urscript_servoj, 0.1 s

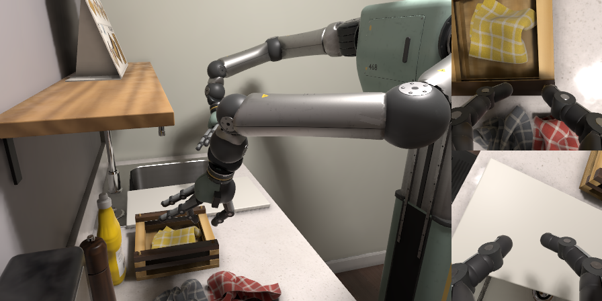R joints 74 67 -89 90 -64 27 84, 504 -320 1073, -2 58 -82, 87 41 27, 29, tips 0 -24 145, 23 102 129, 0 22 147, -23 103 129. L joints 70 25 -76 70 -67 -9 117, 654 70 1043, 17 -35 -92, -96 14 -23, 30, tips 0 25 145, 23 -102 130, 0 -23 147, -23 -102 129. Torso joints 939. Base. Camera 774 753 1465, -23 -91 -33, -97 25 -1
servoj([1.2938, 1.1756, -1.5494, 1.5626, -1.1094, 0.4720, 1.4731]) # right
rq_move(197) # right
set_thumb([0.000, -0.024, 0.145]) # right
set_index([0.023, 0.102, 0.129]) # right
set_middle([0.000, 0.022, 0.147]) # right
set_ring([-0.023, 0.103, 0.129]) # right
servoj([1.2158, 0.4441, -1.3259, 1.2268, -1.1653, -0.1638, 2.0356]) # left
rq_move(194) # left
set_thumb([0.000, 0.025, 0.145]) # left
set_index([0.023, -0.102, 0.130]) # left
set_middle([0.000, -0.023, 0.147]) # left
set_ring([-0.023, -0.102, 0.129]) # left
set_torso([0.939])
set_base([0.000, 0.000, 0.0000])

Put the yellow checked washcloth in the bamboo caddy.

rq_move(196) # right
set_middle([0.000, 0.023, 0.147]) # right
set_ring([-0.023, 0.102, 0.129]) # right
servoj([1.2173, 0.5110, -1.3160, 1.2806, -1.1999, -0.1339, 1.9951]) # left
rq_move(195) # left
set_index([0.023, -0.103, 0.129]) # left
set_middle([0.000, -0.023, 0.146]) # left
set_ring([-0.023, -0.103, 0.129]) # left
set_base([0.000, 0.000, -0.0001])
